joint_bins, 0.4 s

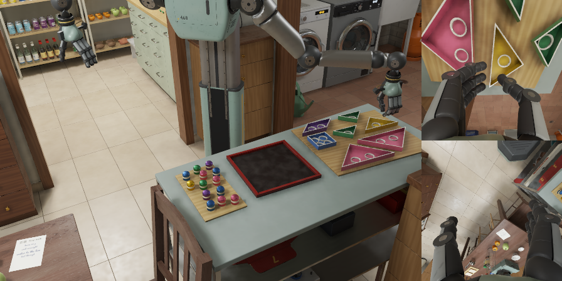R joints -29 135 26 108 -66 33 46, 490 -376 1253, 0 0 -100, 0 100 0, 126, tips 0 -75 145, 23 74 147, 0 74 147, -23 74 147. L joints -11 37 111 55 -23 -94 -40, -59 818 929, 1 0 -100, -73 -68 0, 20, tips 0 20 145, 23 -18 146, 0 -18 146, -23 -18 146. Torso joints 907. Base. Camera 1673 758 1817, -76 -36 -54, -39 92 -6

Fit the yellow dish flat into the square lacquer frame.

128 128 128 128 128 128 128 255 128 128 128 128 128 128 128 128 128 128 128 128 124 126 117 108 134 151 130 42 128 128 128 128 128 128 128 128 128 128 128 128 128 128 128 128
